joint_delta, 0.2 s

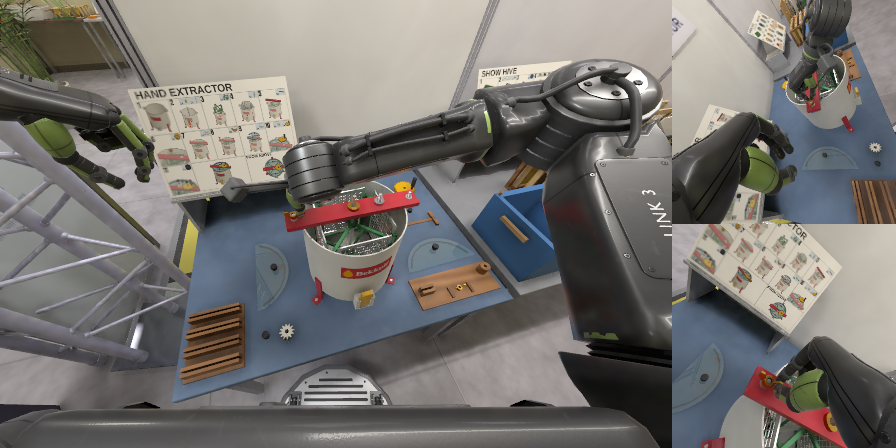R joints 108 11 -100 112 60 -75 94, 437 79 1039, 8 5 -100, 96 25 9, 0, tips 16 40 124, 17 54 126, 7 45 63, -10 43 56, -22 42 51. L joints 111 80 -72 113 117 -87 -8, 359 299 1194, 0 0 -100, -64 77 0, 15, tips 15 -32 124, 23 -62 125, 6 -62 125, -10 -40 66, -22 -39 60. Torso joints 432. Base. Camera 99 2 1396, 64 0 -77, 0 -100 0

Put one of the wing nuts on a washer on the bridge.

R498500498500497501501501t501510496i502488495m500500500r500500500l500500500 L500500500500500500499501t500500500i500500500m500499500r500500500l500500499 B500500500
